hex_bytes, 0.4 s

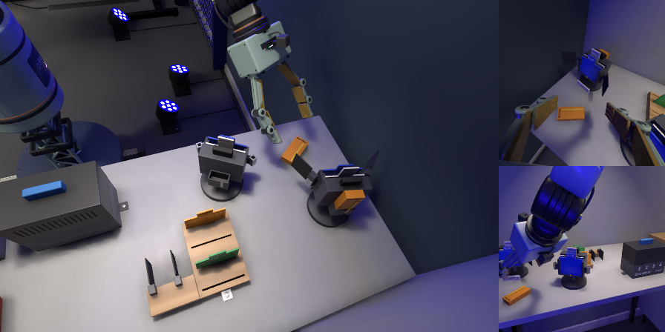R 167 577 473, 50 71 -50, -70 -1 -72, 121. Camera 714, 8 86 50, 100 -10 0

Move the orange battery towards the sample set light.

6516FAA7E92C7CC6BA4F7
